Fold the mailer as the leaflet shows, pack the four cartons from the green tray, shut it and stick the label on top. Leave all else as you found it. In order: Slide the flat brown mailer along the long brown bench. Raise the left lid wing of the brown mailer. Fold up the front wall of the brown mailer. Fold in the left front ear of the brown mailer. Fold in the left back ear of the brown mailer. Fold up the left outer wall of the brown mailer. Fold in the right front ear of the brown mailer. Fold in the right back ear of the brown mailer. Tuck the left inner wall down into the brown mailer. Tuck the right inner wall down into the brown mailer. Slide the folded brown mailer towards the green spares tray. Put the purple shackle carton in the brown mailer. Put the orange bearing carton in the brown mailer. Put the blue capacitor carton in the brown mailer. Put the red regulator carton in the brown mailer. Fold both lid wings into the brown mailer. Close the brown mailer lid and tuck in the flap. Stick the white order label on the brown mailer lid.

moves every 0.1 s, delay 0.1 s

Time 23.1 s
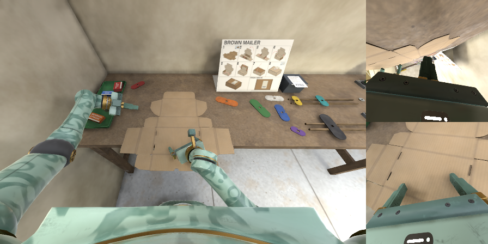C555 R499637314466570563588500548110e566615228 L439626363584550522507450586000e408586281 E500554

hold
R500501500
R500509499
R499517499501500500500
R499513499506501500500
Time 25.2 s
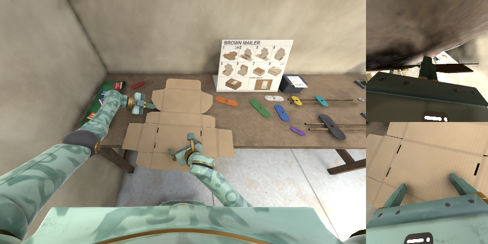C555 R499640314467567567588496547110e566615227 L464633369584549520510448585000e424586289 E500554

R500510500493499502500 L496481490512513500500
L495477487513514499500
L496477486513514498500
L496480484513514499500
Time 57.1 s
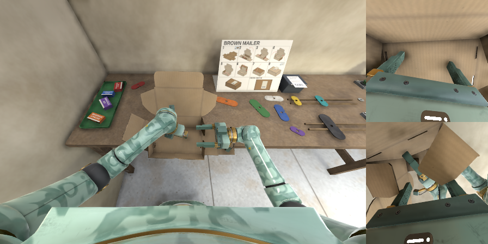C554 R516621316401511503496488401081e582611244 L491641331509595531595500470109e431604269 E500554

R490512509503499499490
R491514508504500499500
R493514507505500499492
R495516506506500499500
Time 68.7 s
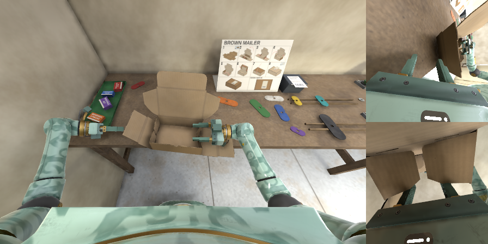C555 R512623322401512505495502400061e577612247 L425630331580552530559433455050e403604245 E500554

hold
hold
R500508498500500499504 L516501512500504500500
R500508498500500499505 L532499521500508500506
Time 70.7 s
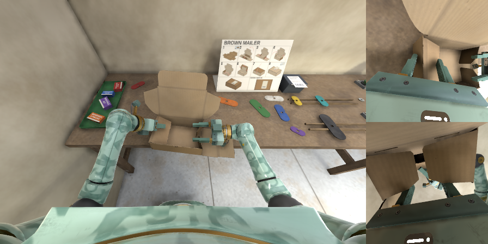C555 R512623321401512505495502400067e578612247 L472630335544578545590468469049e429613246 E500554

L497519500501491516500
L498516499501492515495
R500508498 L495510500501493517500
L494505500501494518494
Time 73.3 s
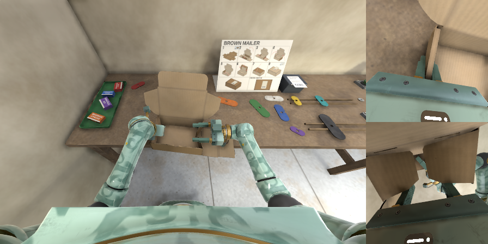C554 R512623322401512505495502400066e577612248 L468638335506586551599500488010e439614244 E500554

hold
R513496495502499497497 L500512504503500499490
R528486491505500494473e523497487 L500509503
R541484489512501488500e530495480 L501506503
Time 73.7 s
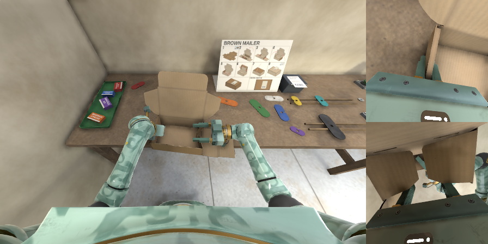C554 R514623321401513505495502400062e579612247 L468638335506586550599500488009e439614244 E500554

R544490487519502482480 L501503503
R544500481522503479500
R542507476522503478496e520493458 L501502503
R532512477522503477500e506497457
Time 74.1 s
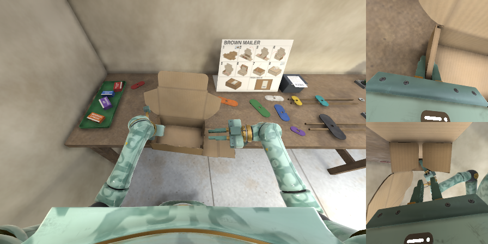C555 R531619314407534514495527404018e592609235 L468638334506586551599500488009e439614243 E500554

R522516480522503477496e492500457 L500503502
R517520479522503477500e481501453
R517522476522503477500e471499447
R518523474522503477500e462496443
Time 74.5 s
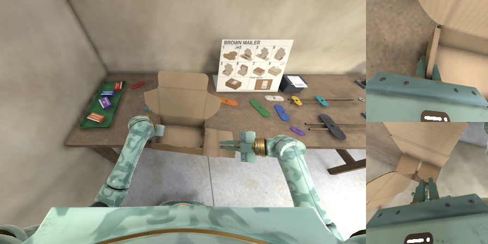C555 R542625305422554532505556417010e590608216 L468638335506586551599500488009e439614243 E500554

R518523475521504477490
R516521479521504477500
R515520484520503478500
R516529490515502483500
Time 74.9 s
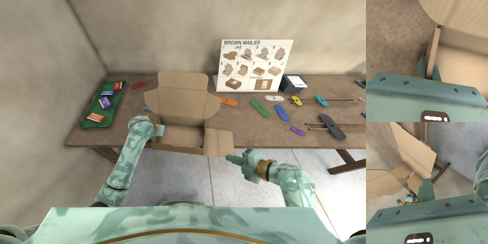C555 R549633294444563554523575438000e573605193 L468638335506586551599500488009e439614243 E500554

R516538496509502490500
R511528499504501495500e490499498
R504511500
hold
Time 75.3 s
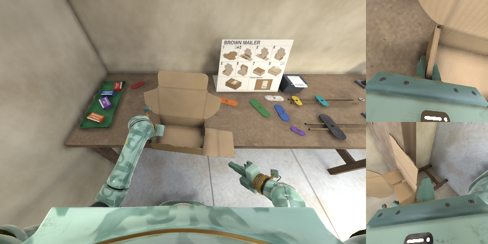C555 R555645292455562565535579449000e564602186 L468638335506586551599500488009e439614243 E500554

hold
hold
R500500500
R495506508
R486518523
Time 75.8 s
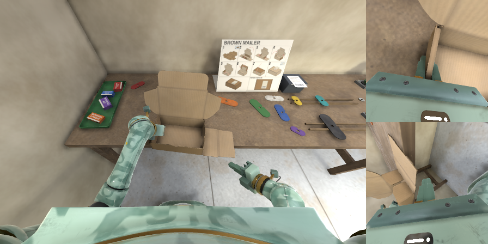C555 R555646292456562565536579449000e563602186 L468638335506586551599500488009e439614243 E500554

R483510527
R490484516
R496462506e498501503
R494457504
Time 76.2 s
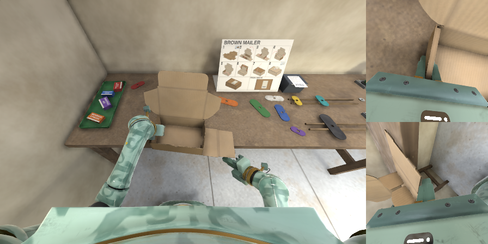C555 R550649299455562565536579449000e560606193 L468638334506586551599500488009e439614243 E500554

R490457507500500501500
R490453507
R491457506502497500510e506507513
R491470505505492497509
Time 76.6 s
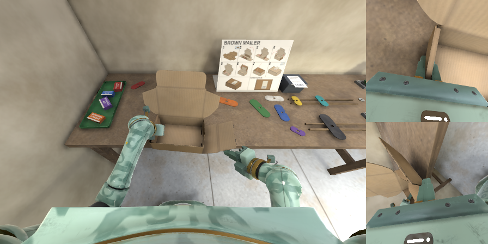C555 R547629302456562565535578449000e561607196 L468638335506586551599499489009e440614243 E500554

R491482504508488496513
R491488503509485495500
R491491503509484495515
R491492505509484494500
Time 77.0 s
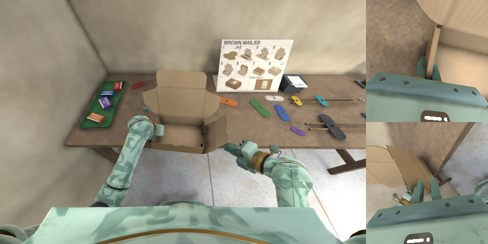C555 R544619303449559563547580463017e567609200 L468638335507586551599499488009e439614243 E500554

R491493506510484494511
R491494506510485495500e515502513
R490495506509485495510e514502515
R490494506509485495500e515502518
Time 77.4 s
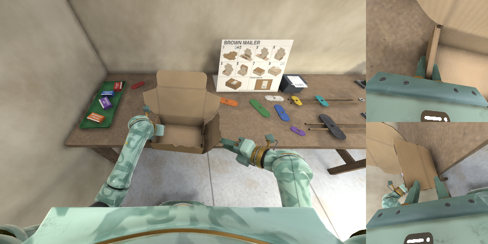C555 R541617305441556559558579483037e575610205 L468638335506586551599500488009e439614243 E500554

R491495508509484494510e516502520
R491497510509484494500
R490497511509484494510
R490498511510485494500
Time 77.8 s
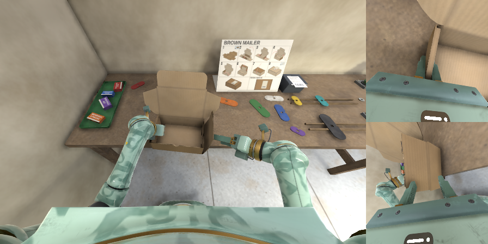C555 R537615308433553552566575507056e582611213 L468638335506586551599500488009e439614243 E500554

R486500511508488494504
R481504512505493493500
R477509514502499492500e481507519
R477515514500504490500e472508514
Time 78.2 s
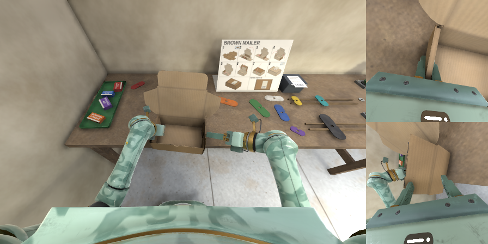C555 R531615313429554544569566530070e584612223 L468638335506586551599500488009e439614243 E500554

R481518513498507489500e469507510
R486520513498508487500
R491520514498509486493
R494520513498510485500
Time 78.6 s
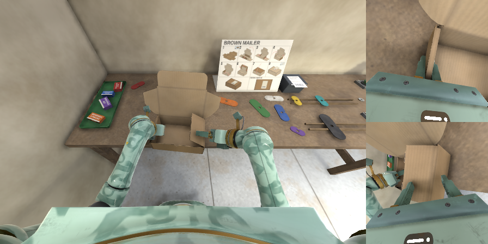C555 R523621318439563547578557526070e572614228 L468638335505586551599500489009e440614243 E500554

R497520512498511484490
R499520512498511484500
R502520512498511484491
R504519512498510484500
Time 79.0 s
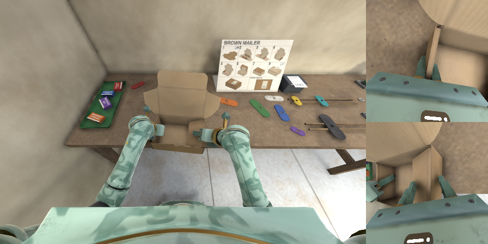C555 R521629323461576553591539512057e562615231 L468638335505586551599500489009e440614243 E500554

R505518511498509484492
R505513508498509484500e486499511
R505509504498508484495e489499511
R507504501498506483500e491498511
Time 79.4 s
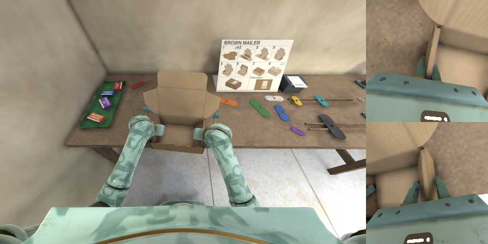C555 R523637328490584554599514497041e554615235 L468638335505586551599500489009e440614243 E500554

R507501499497505482496e493498513
R506499498497505482500e495497514
R507499498498504486467e498498511
R506500499500502495500
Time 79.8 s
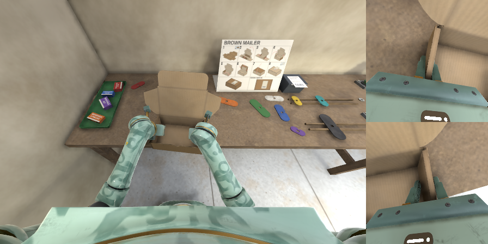C555 R525637328515585551599489489035e551614240 L468638335506586551599500488009e440614243 E500554

R505502500500501501500
R502502501500501504500
R500501500501501506500
R501501500501502506500
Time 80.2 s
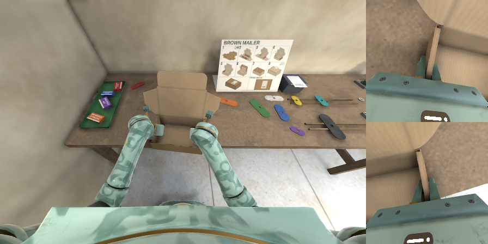C555 R526637327513585552599492488011e553614240 L467638335506586550599501488009e439614243 E500554

R502501500501502504500
hold
hold
R501503501499501500508
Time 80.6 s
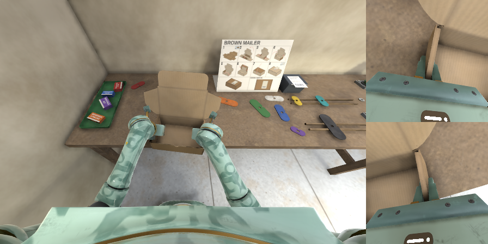C555 R526637327507585553599499488009e555615238 L468638335506586551599500488009e439614243 E500554

R502506501
R502508501500500500500
R502510501500500500508
R502511501
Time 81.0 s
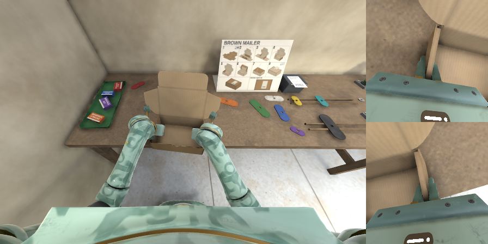C555 R526638328507585553599499488010e556615239 L468638335506586551599500488009e440614244 E500554

R503513502
R503515503
R504516503501500500500
R504516504
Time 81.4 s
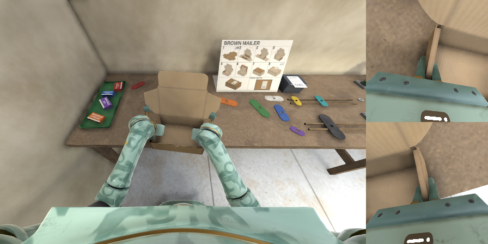C554 R526639328507586551599499488010e555615240 L468638335506586551599500488009e440614244 E500554

hold
hold
R503503508503500500490e511501504 L500497504
R501492514503499500500 L498492510
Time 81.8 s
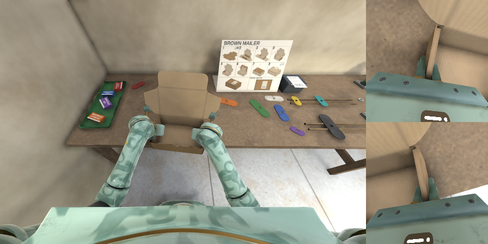C554 R526639328506586550599500488010e555615240 L468638335506586551599500488009e440614244 E500554

R497490529504498500500 L493491522502499500500
R491493538502497500500 L488495529500498499500
R488497544501497500500 L485498535500497500500
R488499546501497500500 L486499537500497500500
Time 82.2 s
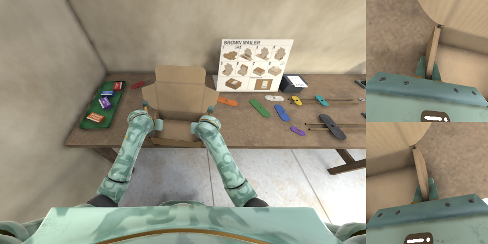C555 R525637334505585552600500490009e554613247 L466636341505585553600500490009e439613249 E500554

R488499546501497500500 L486499537500497500500
R488499545501497500500e498481542 L486499536500497500500
R488499545501497501500 L486499536500497500500
R488500543501497501500 L487500534500497500500
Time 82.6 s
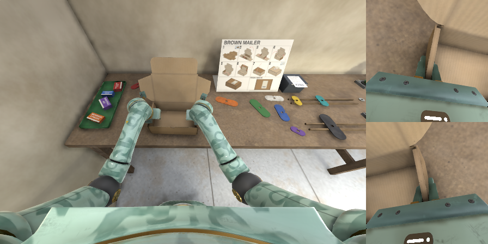C555 R520637353503585552600499496009e552606265 L460636356502585553600500496009e439608262 E500554

R491503532 L490503525
R495506518501499500500 L494506513
R499505507 L498505504
R500504502501501500533 L500504501500501500533
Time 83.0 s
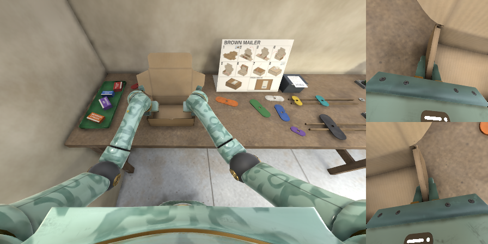C555 R515638368500585552600499500009e550599276 L456637368500585553600500500009e438604270 E500554

hold
R500504501
hold
hold
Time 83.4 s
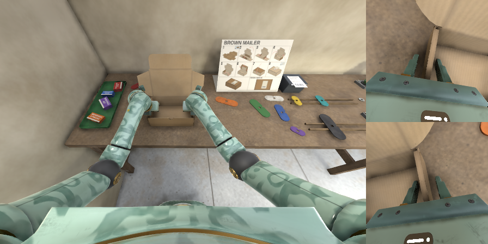C555 R515639369501585552600499500042e549598277 L456638369500585552600501500042e438603271 E500554

L499503500501500499500
hold
L499503500
hold
R500499501 L499498500
R500476501 L499474500
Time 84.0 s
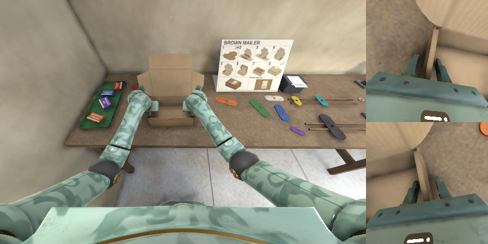C555 R515638369501585552600499499042e549598277 L456638369500585553600500500042e438603271 E500554

R502449500 L497448499
R509433496e494494504 L487438491e504495506
R517437493501498501500 L473447481500498500505e500499500
R522451492501489503500 L457468471497491499500e499505492
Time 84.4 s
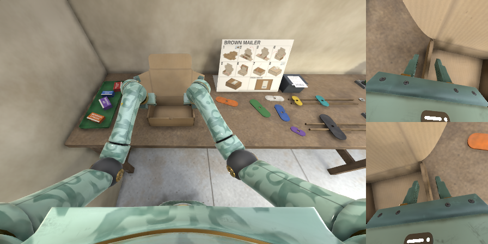C555 R516625368501585553600499499042e547597277 L455624368500585553600500500042e440602272 E500554

R525466490501478505500 L448487465495484498505
R534471486501471506500 L443498461495483498500
R542469482502469507497 L441499459496484498503
R546466479502469507500 L439499458496485499500
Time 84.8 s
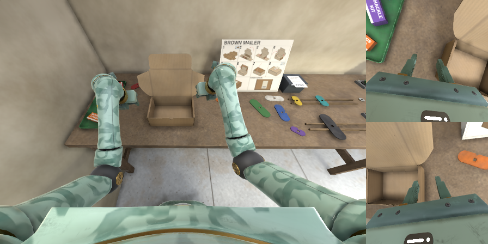C555 R527605364482584551597505525042e554599277 L434613354493587548598498517050e440606267 E500554

R548465478502469507500 L439499458495485499503
R548465478502468507500e564484509 L440500459495485498500e494503492
R549465477502467508500e583475506 L440500458495485498503e492502495
R550464475502467508500e585466501 L440499458496485499500
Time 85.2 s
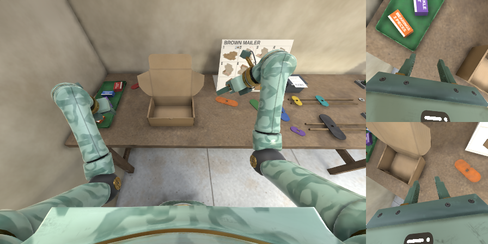C555 R547592356454579539576512564039e572596280 L409613337486590541593497538056e438608262 E500554

R546465476502470508500e573461497 L440499458496485499503
R530476484501481505500e545472497 L439499458495485499500
L443499460496486499500
R501498499500498501500 L463501474497491499500
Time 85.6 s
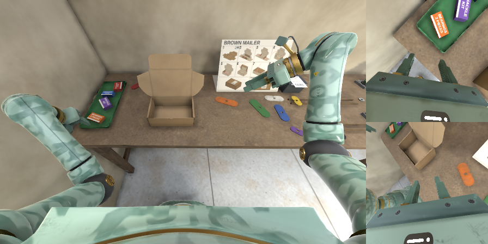C555 R563580348436574520546516587039e600583280 L387613322481592534584497554062e433608262 E500554

R499499500
hold
hold
hold
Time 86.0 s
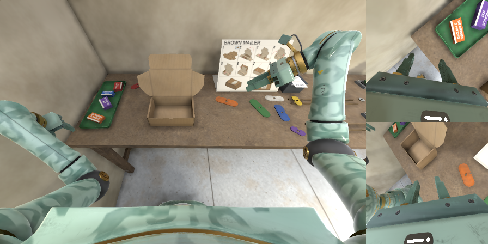C555 R565579347434573518543517589039e601583280 L375612314479594529578498563062e430607263 E500554

L499499499
R500499498
R499499498
hold
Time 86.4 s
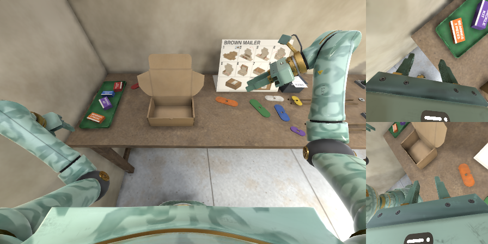C555 R565579347434573518543517589039e601583279 L375612313479594528578498563062e430607263 E500554

L500500500
hold
hold
hold
B503500498
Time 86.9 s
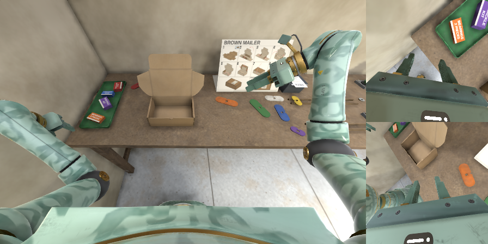C555 R564579347434573518543517589039e601583279 L375612314479594528578498563062e430607263 E500554

B506500496
B510499494
B513499492
B517499489
